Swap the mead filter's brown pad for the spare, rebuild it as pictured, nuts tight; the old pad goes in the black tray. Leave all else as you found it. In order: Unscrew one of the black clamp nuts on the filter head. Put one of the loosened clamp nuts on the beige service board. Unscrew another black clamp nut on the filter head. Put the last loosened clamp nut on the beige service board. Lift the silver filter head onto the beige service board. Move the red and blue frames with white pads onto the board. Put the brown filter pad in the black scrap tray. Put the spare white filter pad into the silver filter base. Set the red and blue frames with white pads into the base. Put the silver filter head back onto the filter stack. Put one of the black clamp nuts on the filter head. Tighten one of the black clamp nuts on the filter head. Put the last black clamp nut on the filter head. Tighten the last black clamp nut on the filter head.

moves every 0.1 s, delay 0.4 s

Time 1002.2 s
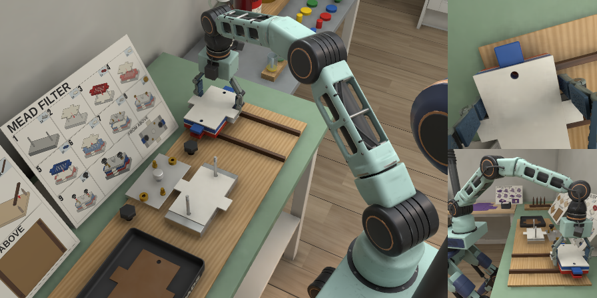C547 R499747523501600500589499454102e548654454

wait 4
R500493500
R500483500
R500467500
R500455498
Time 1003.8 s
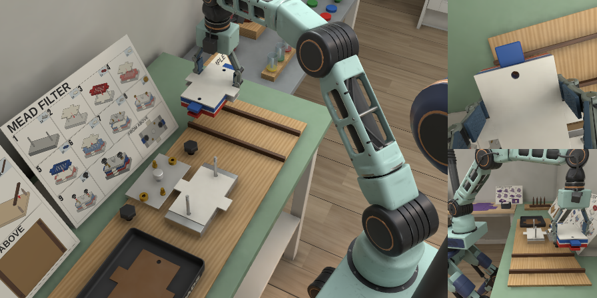C547 R498719513501600501589500454099e553638442

R499499490
hold
hold
hold
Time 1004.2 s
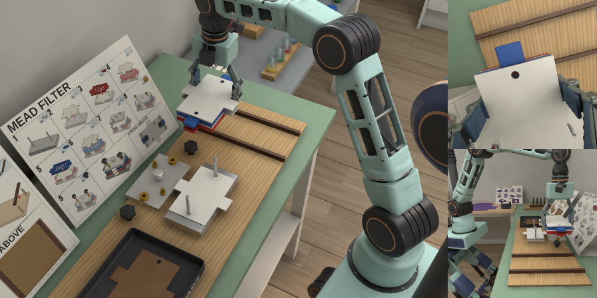C547 R497716496501600501589500454099e556630432

R499499493
R499499485
R498499472
R497499462
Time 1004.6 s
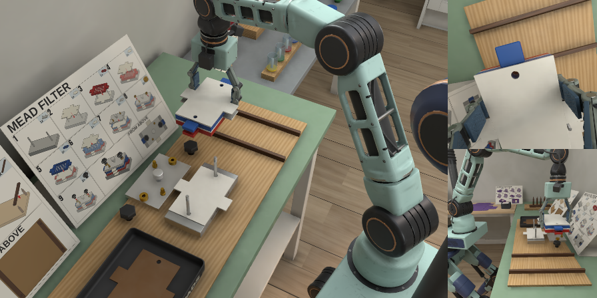C547 R497716495501600500589499454099e556630431

R496498455499499500500
R496498452499499500500
R497499452
R496499452
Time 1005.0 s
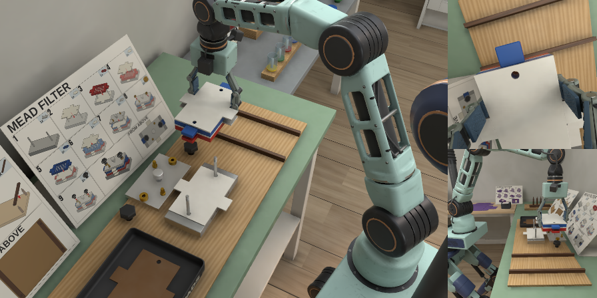C547 R496717486501600501589500454099e558625424

R497500456
R497502460
R498509471
R499515484
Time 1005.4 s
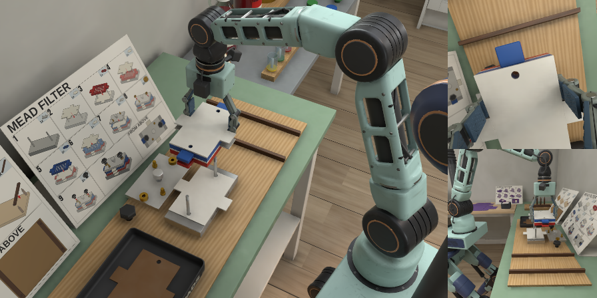C547 R494716465501600501589500454099e563620413

R499516493
R500513498
R500507500
hold
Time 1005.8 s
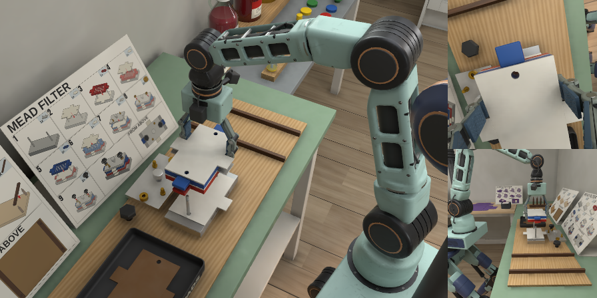C547 R493720449501600501589500454099e564618408

hold
R500503500
R501507499
R501509499
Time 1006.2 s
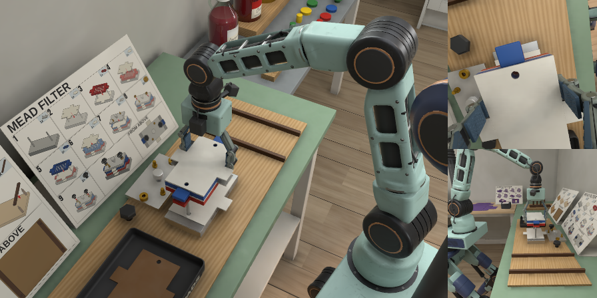C547 R493725448501600500589500454099e563619409

R500509500
R500510500
R500508500
R500503500
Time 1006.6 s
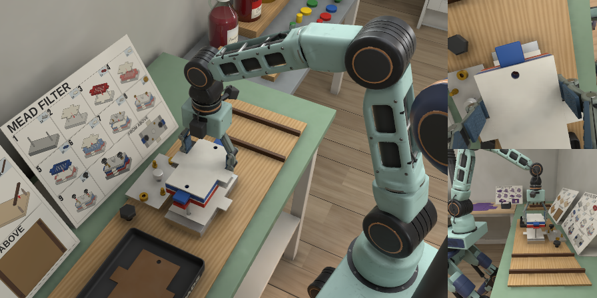C547 R493727448501600500589500454099e563619410

R500500500
hold
hold
R500505500
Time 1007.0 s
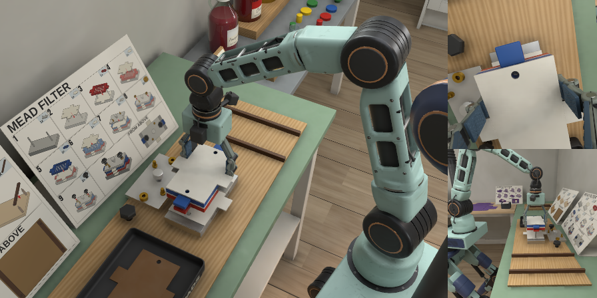C547 R493731448501600500589499454099e561620411

R500512500
R500520500
R500524500
R500520500
R500512500
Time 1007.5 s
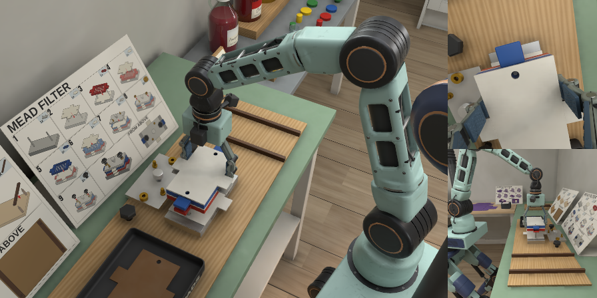C547 R493734448501600500589499454099e560620412

R500504500
hold
hold
R500500500500500500517
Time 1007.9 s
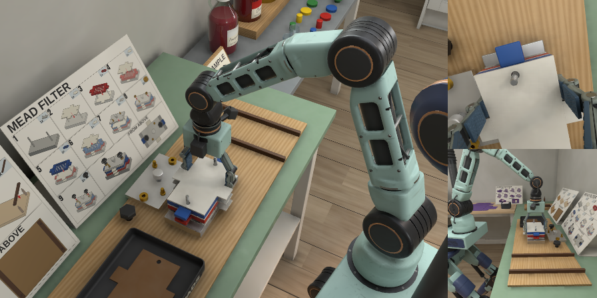C547 R493743448501600500589499454099e557622415

hold
hold
hold
hold
hold
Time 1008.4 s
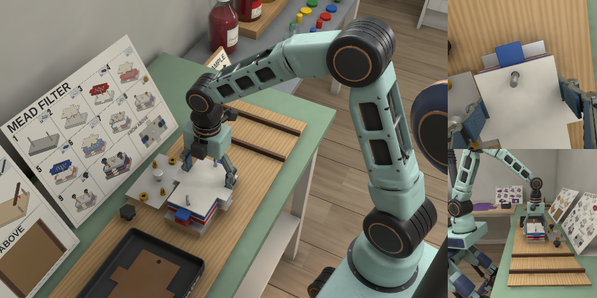C547 R493743448501600501589500455104e557622415

R501494499
R500485500
R499473500
R497466501500500500460
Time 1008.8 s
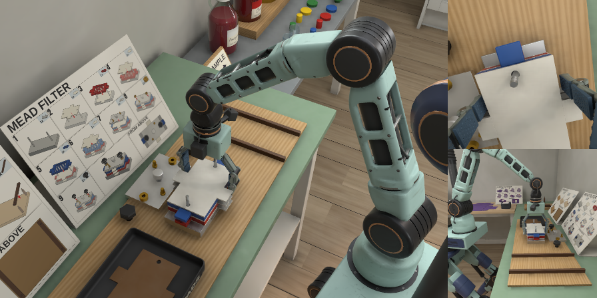C547 R493743448501600500589500454117e557622415

R488471503500500500460
R477481505500500500460
R465492508499500500460
R457498510499500500460
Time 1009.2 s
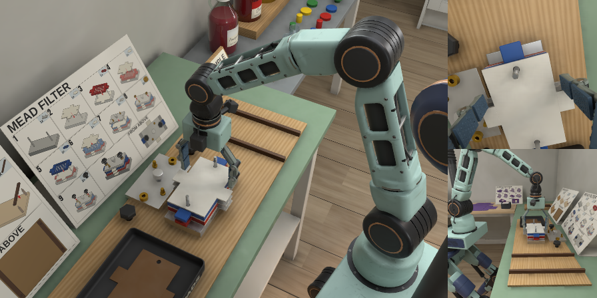C547 R493732448500600501589500454114e561620412

R454501512500500500472
R455502511
R463507509
R473514507
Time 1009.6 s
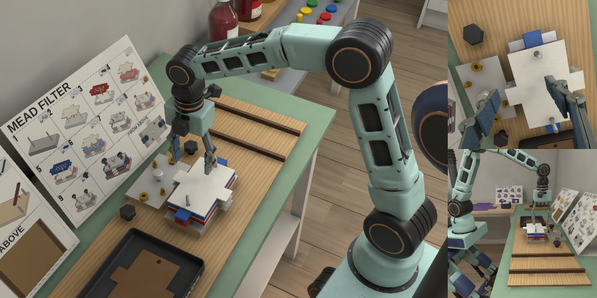C547 R478727452501600500589499454061e552625417

R485516504
R494515502
R499508500
hold
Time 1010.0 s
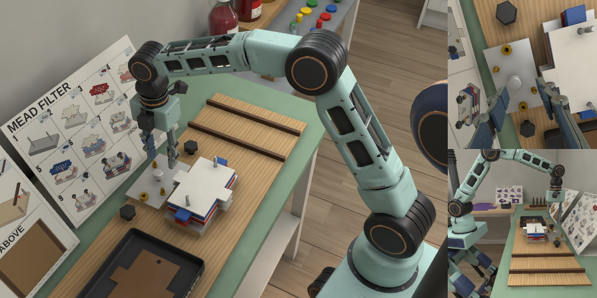C547 R462731456501600500589499454048e539635423

hold
hold
R500506500
R500513500
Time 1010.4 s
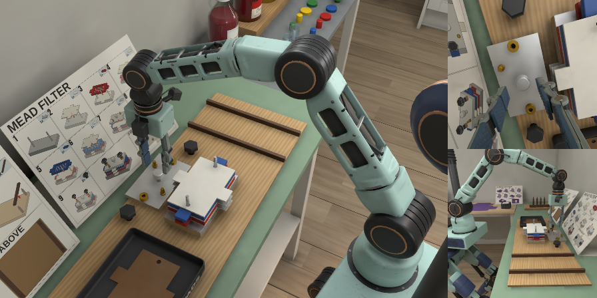C547 R461734456501600500589500454048e537637424

R501520501499500500500
R501523501
R500520500
R500513500
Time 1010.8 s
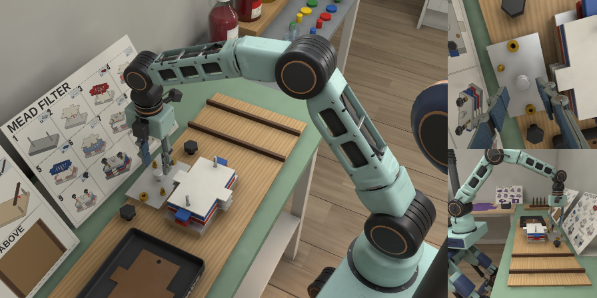C547 R461737456501600500589500454048e537637424

R500506500
hold
hold
R500499500500501500460
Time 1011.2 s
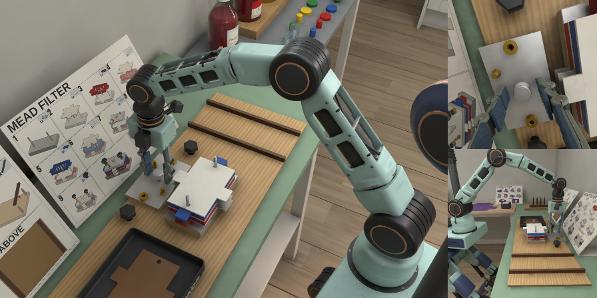C547 R461745456500600499589499454048e535640426

R500499500500501500460
R500500500500500500460
R500500500500500500462
hold
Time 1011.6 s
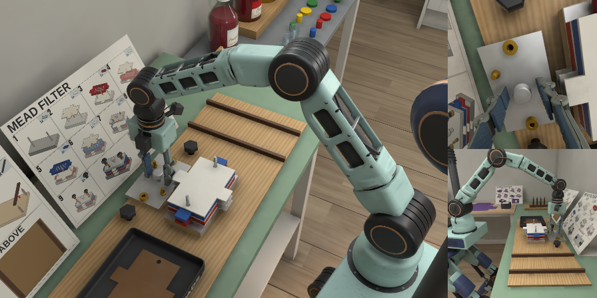C547 R461746456500600499589499454047e535640426

hold
hold
hold
R500493500
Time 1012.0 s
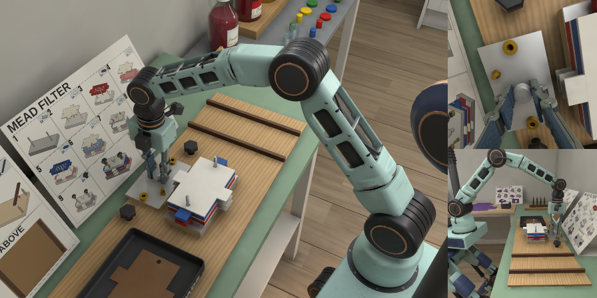C547 R461746456500600499589500454027e535640426

R500484500
R500468501
R500455500
R500448500
R501450499
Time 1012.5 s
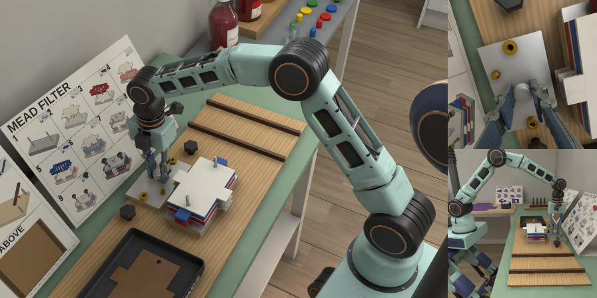C547 R461743456501600499589499454026e536639425

R506458497
R512469493
R514481492
R514492493
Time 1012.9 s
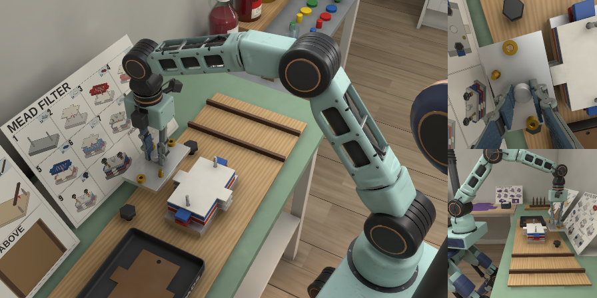C547 R461723456500600499589499454026e540634423

R508498496
hold
hold
R505498497
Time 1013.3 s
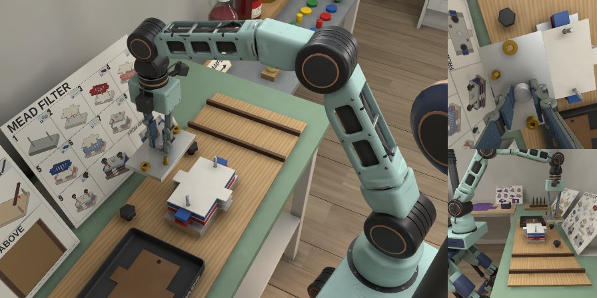C547 R467714453500600500589500454026e546629419

R513498493
R523497488
R531497484
R535497482
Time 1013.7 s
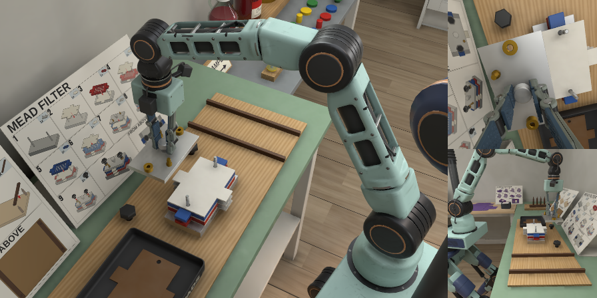C547 R468715453501600499589499454026e547628418

R536498481
R528502485
R518506490
R509510495
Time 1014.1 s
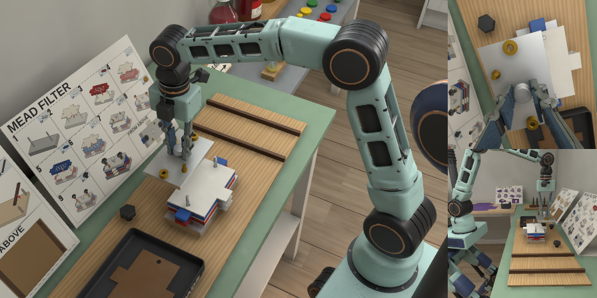C547 R480714446500600500588500453026e558621411

R503510498
R500505500
hold
hold
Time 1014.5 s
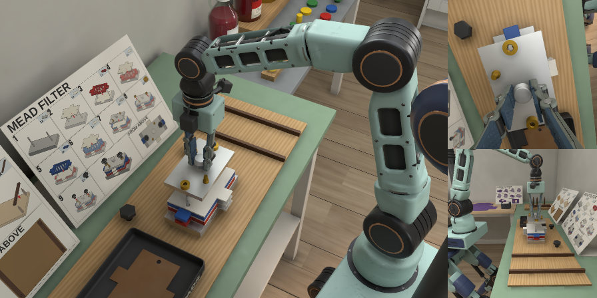C547 R489718441500600499589500454026e565618406

R500502500
R500506500
R501509500
R501509500
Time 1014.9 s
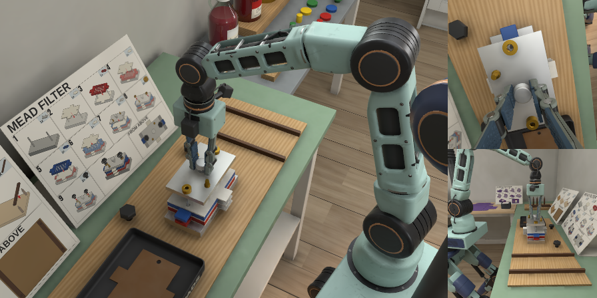C547 R489719441500600499589499453026e564618407

R500508500
R500507500
R500503500
R500500500
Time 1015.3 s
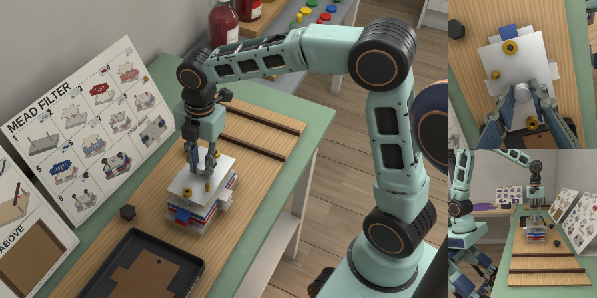C547 R490724441500600499589499454026e563619408

R500498500
hold
R500498500
R500501500
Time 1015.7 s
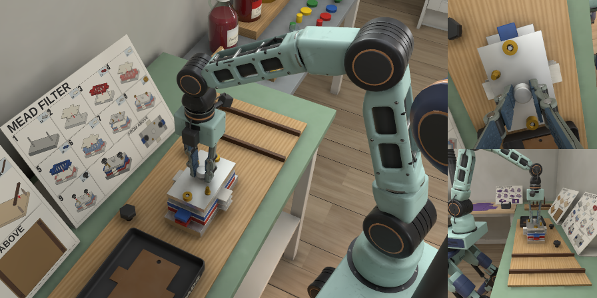C547 R489726441500600499589499453026e562619409

R500504500
R501506500
R501505500
hold
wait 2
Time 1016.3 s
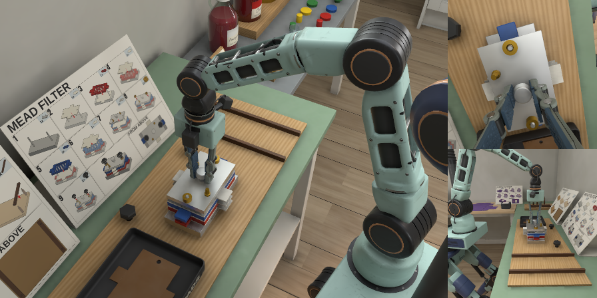C547 R489728441500600499589499454026e561619409

hold
R500500500500500501521
hold
hold
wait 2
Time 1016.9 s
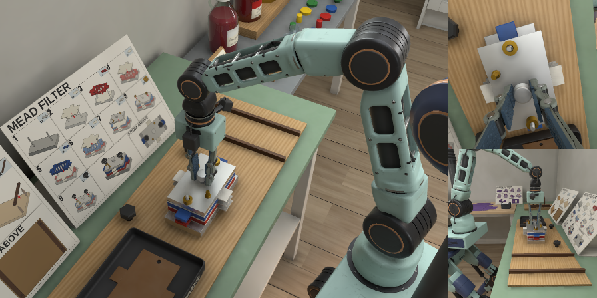C547 R489729441500600499589500454029e561619409

hold
R500492500500498499500
R499484499500495499500
R493476497500492500500
R484473495500489500504
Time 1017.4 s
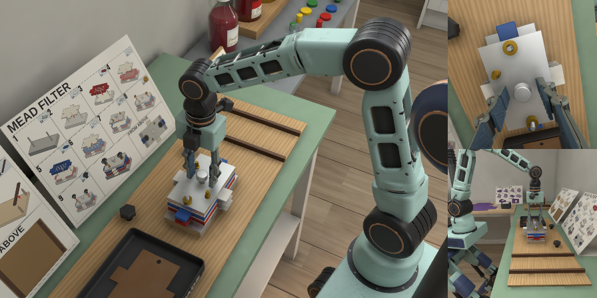C547 R489729441499600499589500454048e562619409

R469480492500486500500
R458492488500486500500
R452499486500486500500
R450500486500486500500
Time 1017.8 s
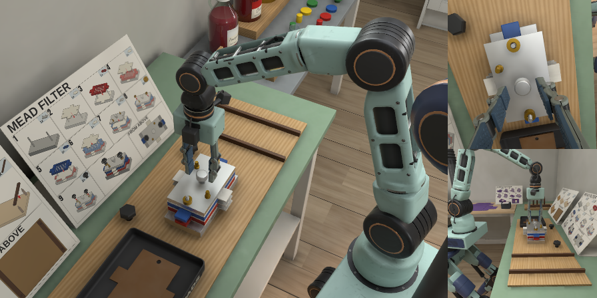C547 R487721441500600499593500462048e562619408

R450501486500487501500
R450502486500487501500
R457508487501486501500
R465517489501486501500
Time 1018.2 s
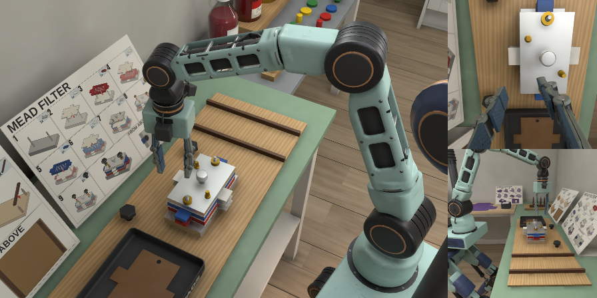C547 R469717435501600499599499483052e548626414

R479530494500487501500
R492539499500488501500e489511503
R499534500500490501500
R500522500500494501500
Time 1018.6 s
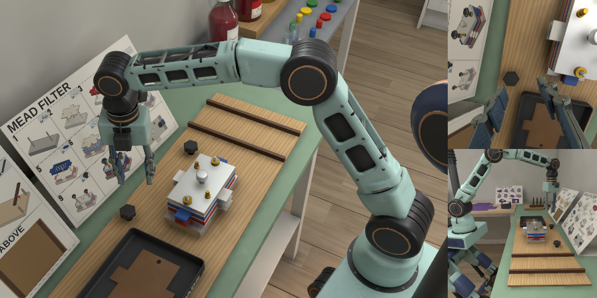C547 R448720429501600500600499504052e532637416

R500510501
hold
hold
hold
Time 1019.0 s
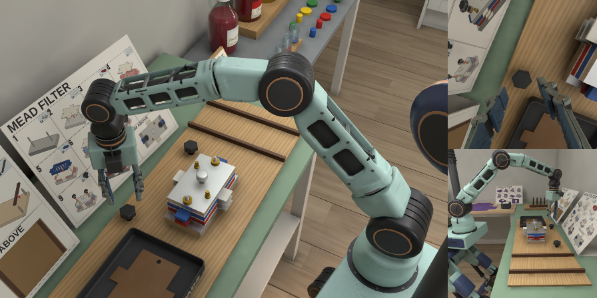C547 R445734428501600500598499520052e528641417

R500505500
R500512500500499500500
R500520500
R500523501
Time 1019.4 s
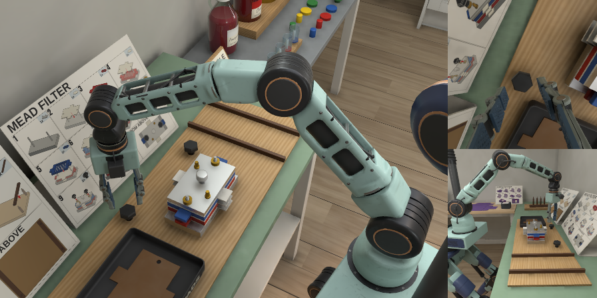C547 R445736428500600500598500521052e528641417

R500519500
R500513500
hold
R500502500
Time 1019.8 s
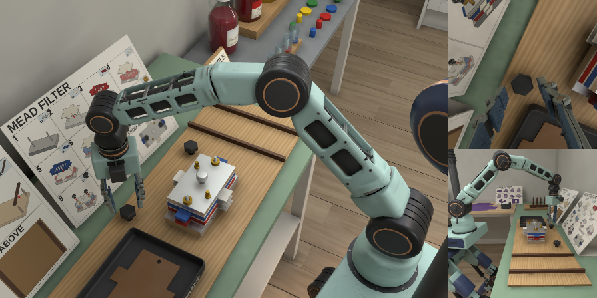C547 R445742429501600500598499522052e527643419

hold
R500500500500500500460
R500500500500500500460
R500500500500500500460
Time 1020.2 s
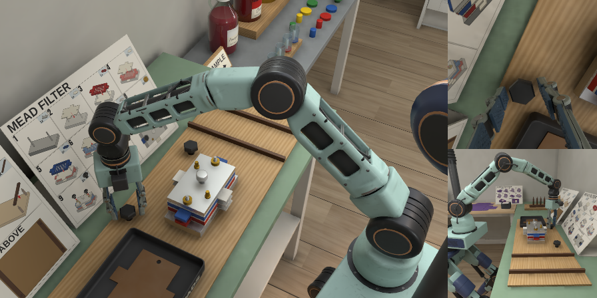C547 R445747429500600500598500522052e526644419

R500500500500500500460
R500500500500500500490
R500500500500500500490
R500500500500500500490
hold
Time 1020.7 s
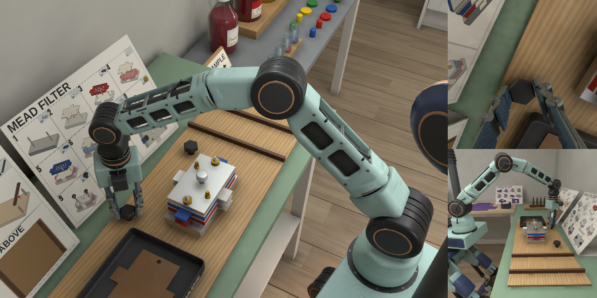C547 R445747429500600500598500522035e526644419

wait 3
R500492500500496500500
R500482500500492500500
R501466500500486500500
R501454500500480500500
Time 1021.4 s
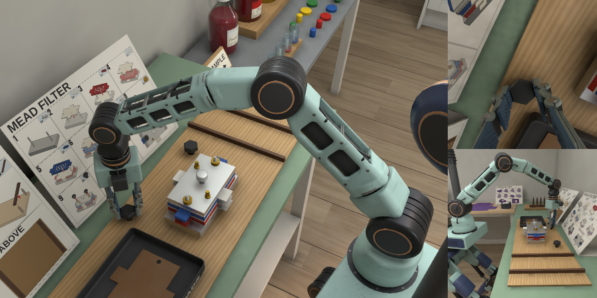C547 R445747429500600500598500522035e526644419

R502449500500477500500
R505453500500477500500
R516466499500477500500
R529480498500478500500
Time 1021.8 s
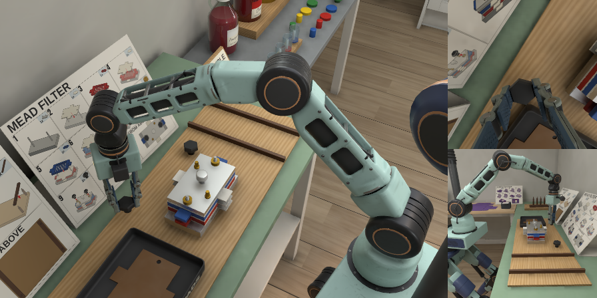C547 R445733428500600500591500542035e530641419

R539492497500479500500
R544498497500480499500
R544500497500481499500
R545500497500481499500
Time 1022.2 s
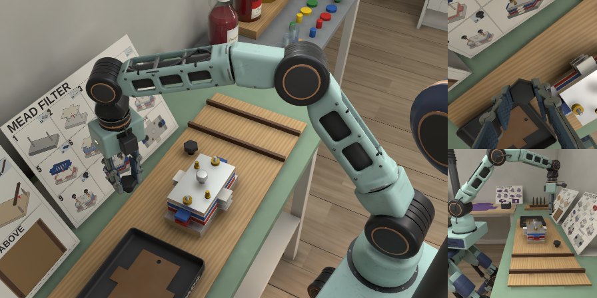C547 R452718428499600500571500571035e539633418

R541500497500482499500
R534502497500483499500
R521507498500487499500
R509511499500492499500
